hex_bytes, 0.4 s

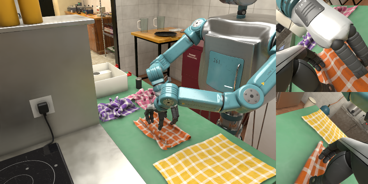R 131 551 845, 0 100 0, 48 0 -88, 48, tips 15 15 125, 21 78 125, 4 78 125. L 62 551 802, 0 100 0, 54 0 -84, 48, tips 15 -15 125, 21 -78 125, 4 -78 125. Base. Camera 601, -1 44 90, 100 3 0

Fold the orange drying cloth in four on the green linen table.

8047EB8B28008008007F880080080080080080080080080080280D8B08008008007FE800800800800800800800800800800800800
